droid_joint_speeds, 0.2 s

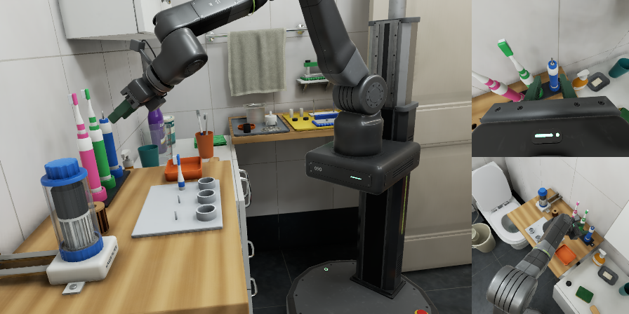R joints 15 40 67 124 -42 76, 701 -266 167, 43 -70 -57, -85 -53 0, 38. Torso joints 485. Camera 1050 515 313, -64 -70 -32, -72 69 -7

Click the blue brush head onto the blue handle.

[-0.34, -0.24, 0.50, -0.34, 0.01, 0.48, 0.69, 0.000]
